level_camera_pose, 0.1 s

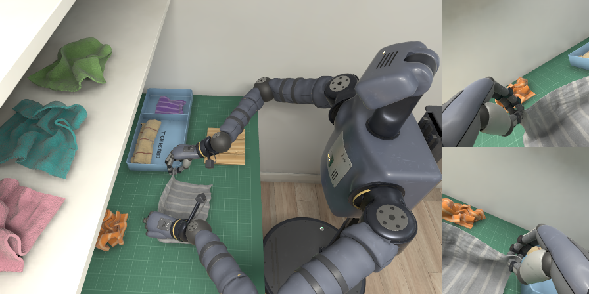R -172 961 661, -40 90 -18, -91 -37 17, 0, tips 16 43 122, 24 55 125, 6 54 123, -10 43 56, -22 42 51. L -211 961 455, -31 90 31, 91 37 -17, 0, tips 16 -44 122, 24 -55 124, 6 -53 124, -10 -43 56, -22 -42 51. Base. Camera 1840, 0 78 63, 100 0 0
R457740415460590482409463517000t500500500i500500500m500500500r500500500l500500500 L447740364469590531591537483000t500500500i500500500m500500500r500500500l500500500 B500500500

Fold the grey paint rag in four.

R460741415461590482408464517000t501505498i499496499m501499499l501499501 L450741364470590531591536483000t500495498i499503499m500502499r500501500
